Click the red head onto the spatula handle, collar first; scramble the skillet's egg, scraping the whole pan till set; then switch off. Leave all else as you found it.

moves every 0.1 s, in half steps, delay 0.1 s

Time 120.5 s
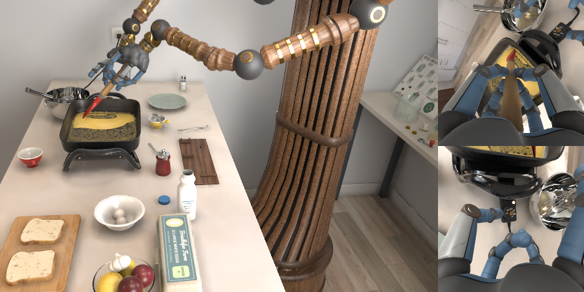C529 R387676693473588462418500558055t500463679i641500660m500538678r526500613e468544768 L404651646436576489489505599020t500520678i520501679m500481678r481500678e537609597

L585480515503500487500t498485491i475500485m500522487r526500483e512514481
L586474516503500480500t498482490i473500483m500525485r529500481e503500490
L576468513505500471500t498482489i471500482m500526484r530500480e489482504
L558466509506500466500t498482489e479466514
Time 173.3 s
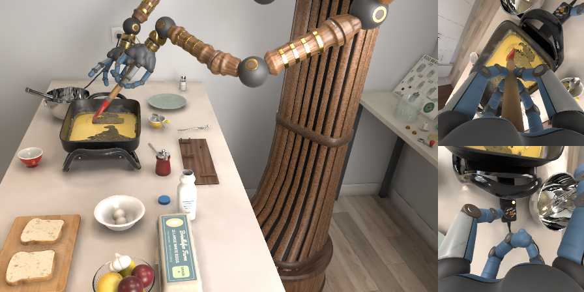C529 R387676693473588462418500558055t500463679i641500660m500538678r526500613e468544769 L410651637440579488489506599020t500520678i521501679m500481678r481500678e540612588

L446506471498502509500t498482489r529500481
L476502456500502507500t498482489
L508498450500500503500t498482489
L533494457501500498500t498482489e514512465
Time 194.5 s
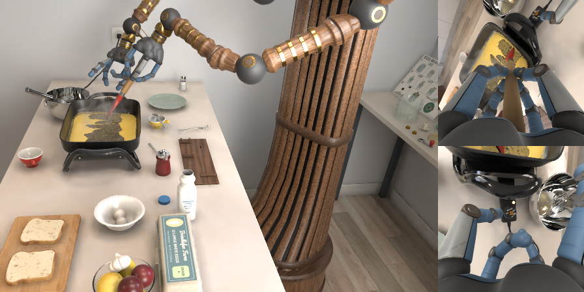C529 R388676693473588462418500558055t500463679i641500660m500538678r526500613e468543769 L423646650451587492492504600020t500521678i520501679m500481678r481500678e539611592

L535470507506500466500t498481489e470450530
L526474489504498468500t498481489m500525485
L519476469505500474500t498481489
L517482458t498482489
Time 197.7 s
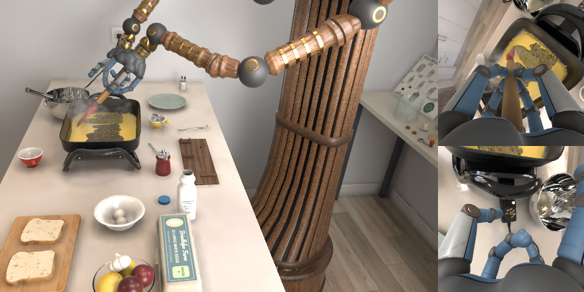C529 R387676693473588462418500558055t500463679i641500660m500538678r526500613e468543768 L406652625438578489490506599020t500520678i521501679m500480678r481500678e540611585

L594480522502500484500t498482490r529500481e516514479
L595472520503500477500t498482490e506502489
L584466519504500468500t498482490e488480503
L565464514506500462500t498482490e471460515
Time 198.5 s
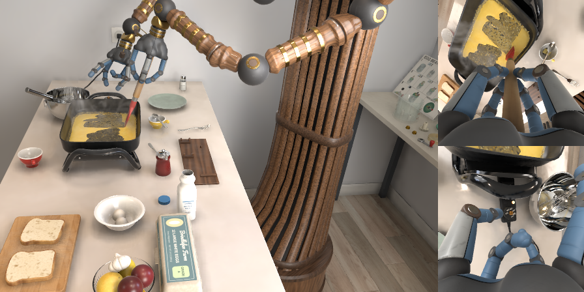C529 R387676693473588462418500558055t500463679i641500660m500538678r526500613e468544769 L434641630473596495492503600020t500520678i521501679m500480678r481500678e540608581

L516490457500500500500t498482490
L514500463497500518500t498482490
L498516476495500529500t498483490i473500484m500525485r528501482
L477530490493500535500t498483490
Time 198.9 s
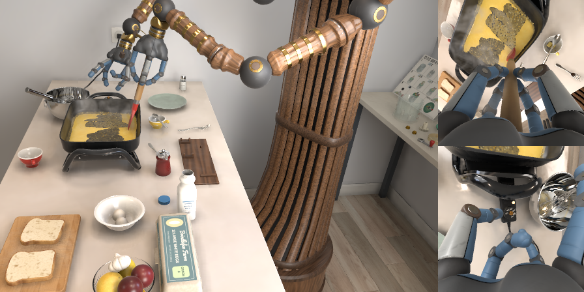C529 R388676693473588462418500558055t500463679i641500660m500538678r526500613e468543769 L435641621469595495492503600020t500520678i521501679m501480678r481500678e541609577

L456540494492500537500t498482490i471500483m499526484r530501480
L436540491492500537500t498482490e514524501
L417534484494500528500t498482490e497500510
L409526481496500522500t498482489e480484523
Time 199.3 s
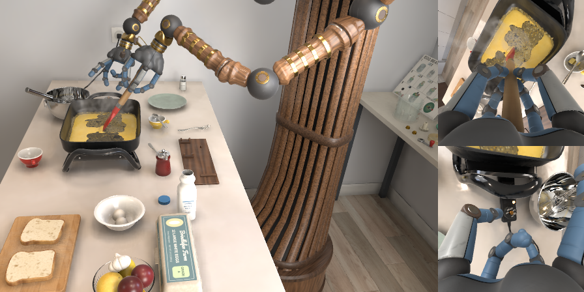C529 R388676693473588462418500558055t500463679i641500660m500538678r526500613e468544769 L423648619446583490491506599020t500520678i521501679m500480678r481500678e548618574

L413518481498500516500t498482489i472500482r529500480e471472528
L429510478499500512500t498482489
L456504466498500509500t498482489
L487500457t498482490i472500483r529500481
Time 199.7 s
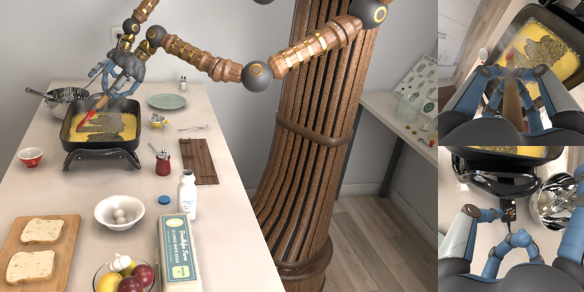C529 R387676693473588462418500558055t500463679i641500660m500538678r526500613e468544769 L404652614438577488490507599020t500520678i520501679m500480678r481500678e543613579

L518496453t498482490
L543492467502500497500t498482490
L566488490503500492500t498482490e522516471
L581484512501500488500t498482490e521514476
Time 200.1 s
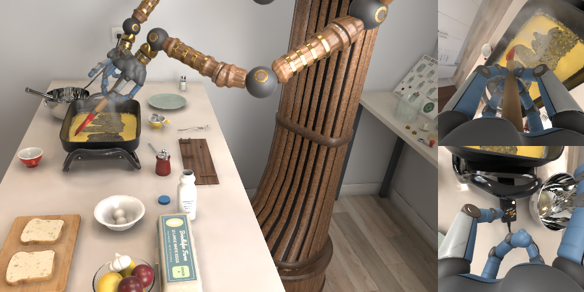C529 R387676693473588462418500558055t500463679i641500660m500538678r526500613e468543769 L409652606438578489490506599020t500520678i520501679m500480678r481500678e547616574

L593478521502500484500t498482489e518514483
L594474522503500477500t498482489e506502489
L582468518504500468500t498482490e486478499
L566462513506500462500t498482490e465456509
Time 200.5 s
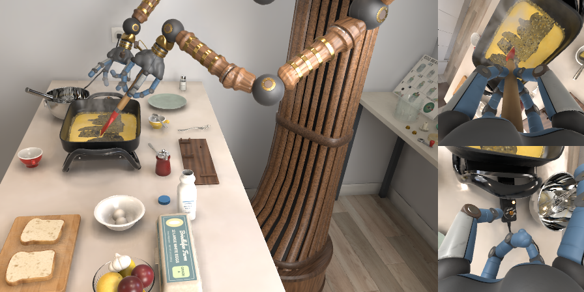C529 R388676693473588462418500558055t500463679i641500660m500538678r526500613e468544769 L429647610448585491491505599020t500520678i520501679m500480678r481500678e553620568

L545464510508500460500t498482489m500527483e454444517
L528470499508500460500t498482489e451440521
L513476480506500466500t498482489r530501480e458440516
L508482463505500481500t498482490
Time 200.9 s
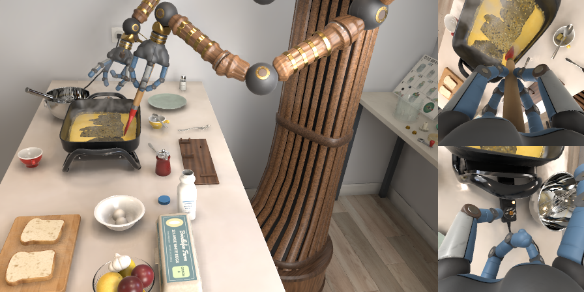C529 R387676693473588462418500558055t500463679i641500660m500538678r526500613e468544769 L438641610473596495492503600020t500520678i520501679m500480678r481500678e546612569

L516488457500498500500t498482490
L519494462497500510500t498482489
L513496483498500509500t498483490i473500484m500525485r528500482
L505494496t498488493i480500489m500518490r522500487
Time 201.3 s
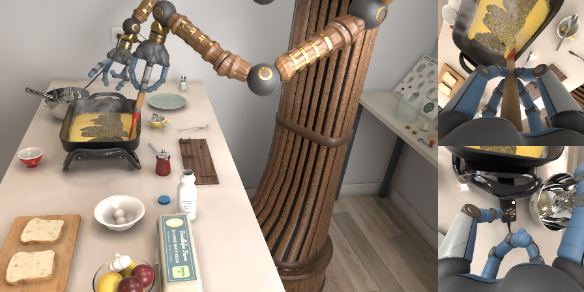C529 R388676693473588462418500558055t500463679i641500660m500538678r526500613e468543769 L440640602473596496492502600020t500520678i521501679m500480678r481500678e547611565

Lt498486492i477500487m500521488r525501484
Lt498484490i474499484m500524485r528501482
Lt498482489i471499482m499527483r530500480
Lt498482489
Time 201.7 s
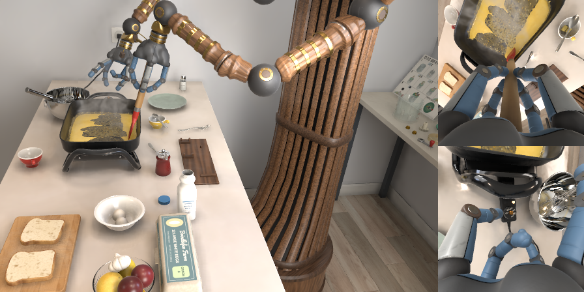C529 R387676693473588462418500558055t500463679i641500660m500538678r526500613e468544769 L440639602473596495492503600020t500520678i521501679m501480678r481500678e548611565

L507496500t498482489
Lt498482489
L504498501t498482489
Lt498482490r529501481
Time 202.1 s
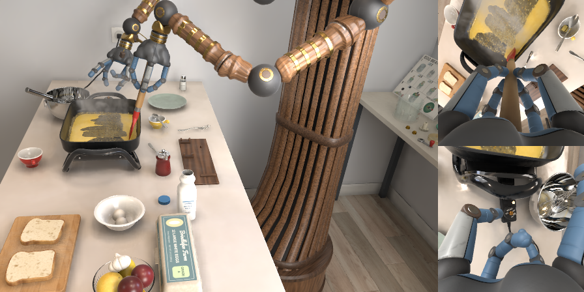C529 R388676693473588462418500558055t500463679i641500660m500538678r526500613e468544769 L440639602473596495492502600020t500520678i521501679m501480678r481500678e548611565

Lt498482490
L503498500500500503500t498482489
L494510498496500515500t498482489
L484528495492498530500t498482489
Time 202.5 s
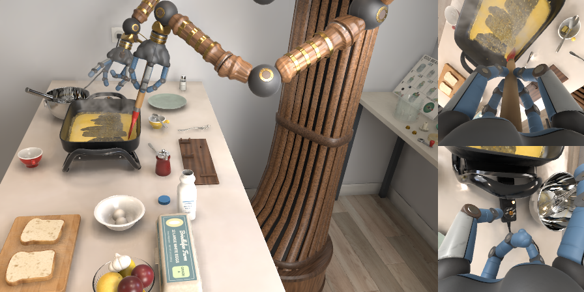C529 R387676693473588462418500558055t500463679i641500660m500538678r526500613e468544769 L439640602471595495492503600020t500520678i521501679m500480678r481500678e548611565

L468538493492498537500t498482489
L449540491492500540500t498482489e528538499
L427538484493500532500t498482489e508516506
L411530482496500525500t498482489e485494519
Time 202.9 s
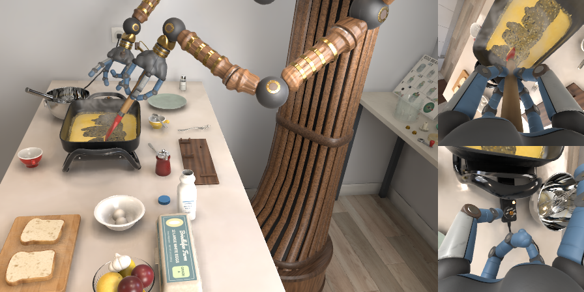C529 R388676693473588462418500558055t500463679i641500660m500538678r526500613e468544769 L429648600447584489490506599020t500520678i521501679m500480678r481500678e555621563

L409520483498500519500t498482490e472480524
L419514483496500515500t498482490e468472526
L444508472497500510500t498482490m500527483r529500481e476476515
L470502457500500507500t498482489
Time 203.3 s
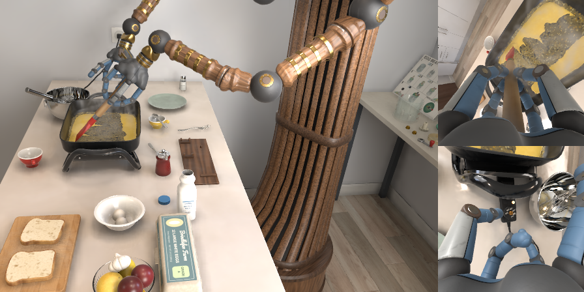C529 R387676693473588462418500558055t500463679i641500660m500538678r526500613e468544769 L409652596438577487489507599020t500520678i520500679m500480678r481500678e550617568

L504496452t498482489
L530494458501500498500t498482489
L554492479501500496500t498484490i473500483m500525484r528500482
L573486503502500491500t498484490e527518478
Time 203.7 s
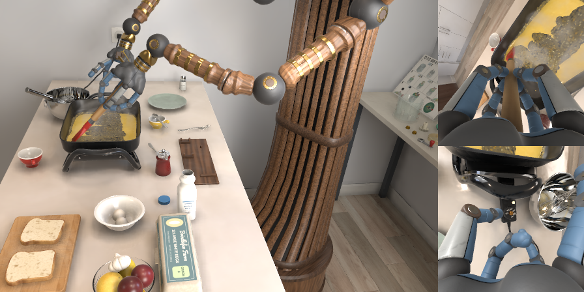C529 R388676693473588462418500558055t500463679i641500660m500538678r526500613e468543769 L411652587437577488489507599020t500520678i521500679m500480678r481500678e553618564

L589482518501500486500t498482490i471500482m500527483r529500480e524514478
L595476520502500481500t498482490e518510483
L589470518505500474500t498482490r529500481e499492492
L576462513507500465500t498482489e475464496
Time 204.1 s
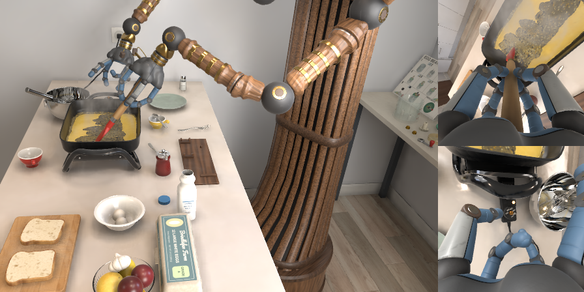C529 R388676693473588462418500558055t500463679i641500660m500538678r526500613e468544769 L430648590446583489490506599020t500520678i520501679m500480678r481500678e560623559

L555462510508500460500t498482489e455444503
L535468507508500460500t498482489
L520474490504500468500t498482490
L513482470503500480500t498482490
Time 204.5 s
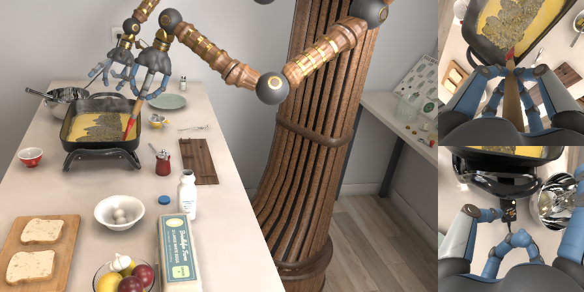C529 R387676693473588462418500558055t500463679i641500660m500538678r526500613e468544769 L441642591469595494491504600020t500520678i520501679m500480678r481500678e554615558

L512490459501500496500t498482490
L511496456499500512500t498482490
L500508467496498522500t498482489
L485524483494500528500t498486493i477499487m500521488r523500486
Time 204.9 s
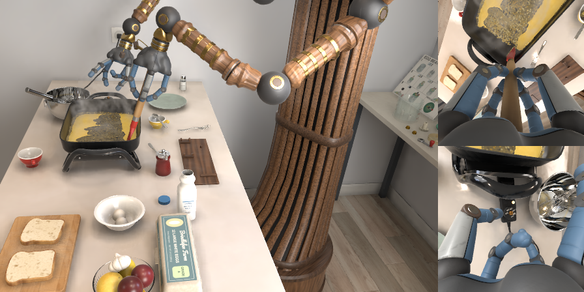C529 R387676693473588462418500558055t500463679i641500660m500538678r526500613e468543769 L443641583468595494491504600020t500520678i521501679m501480678r481500678e555614555

L466534494493500532500t498486492
L451536495493500532500t498484491i474499484m500524485r527500482e526536505
L437532490494500528500t498482489i471500482m500527483r530500480e508516509
L425526486496500522500t498482489e489498514
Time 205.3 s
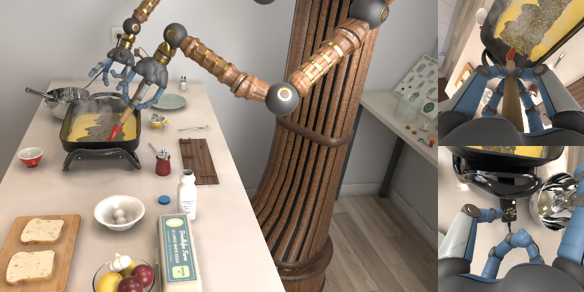C529 R388676693473588462418500558055t500463679i641500660m500538678r526500613e468544769 L433648580448585489489506599020t500521678i521501679m500480678r481500678e562622555

L422518483497500518500t498482489e474484518
L430512486497500513500t498482489r529500481e470480520
L449506491498500509500t498482490e474480518
L469502494500500507500t498482490
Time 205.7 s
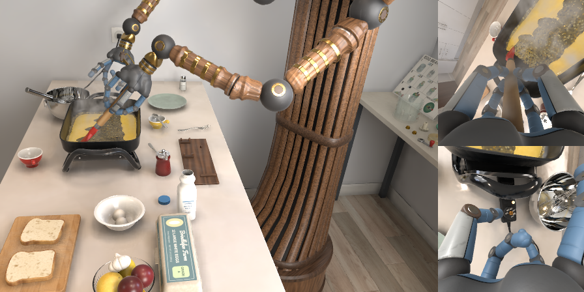C529 R387676693473588462418500558055t500463679i641500660m500538678r526500613e468544769 L416652577439578487489507599020t500520678i521501679m501480678r481500678e558620558

L494498498500500503500t498483490
L514504501t498483490
L536498505501500496500t498483489
L560488511502500491500t498482489
